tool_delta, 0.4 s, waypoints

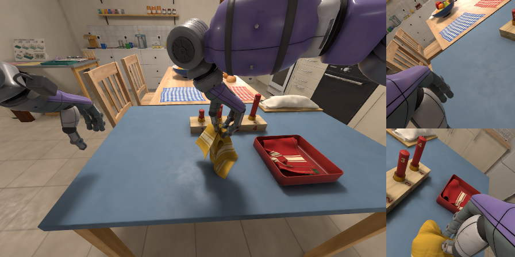R 78 217 310, -10 100 0, 99 10 6, 1, tips 17 39 123, 22 55 126, 3 54 125, -13 49 122. L -267 213 276, 0 100 0, 3 0 -100, 60, tips 15 -10 124, 21 -84 126, 4 -84 125, -13 -85 121. Base. Camera 336, 0 57 82, 100 0 0

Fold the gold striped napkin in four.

R500498518501500500499t500514495i499489496m501497498r500500500 L500500500500500500499t500500500i500500500m500500501r500500500 B500500500
